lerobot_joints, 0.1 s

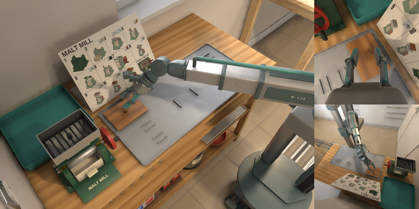R joints 57 87 111 111 29 -51 136, 567 -637 93, 64 -29 -71, -42 -91 0, 44. Torso joints 616. Base. Camera 909 -20 970, -39 -46 -79, -76 65 -1
{"j1.pos": 57.0, "j2.pos": 87.3, "j3.pos": 110.6, "j4.pos": 110.6, "j5.pos": 29.2, "j6.pos": -51.1, "j7.pos": 136.4, "grip.pos": 45, "t1.pos": 615.5, "forward.pos": 0.0, "left.pos": 0.0, "turn_left.pos": 0.0}

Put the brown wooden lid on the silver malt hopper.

{"j1.pos": 57.0, "j2.pos": 87.1, "j3.pos": 110.7, "j4.pos": 110.7, "j5.pos": 29.2, "j6.pos": -50.9, "j7.pos": 136.3, "grip.pos": 45, "t1.pos": 615.5, "forward.pos": 0.0, "left.pos": 0.0, "turn_left.pos": 0.0}
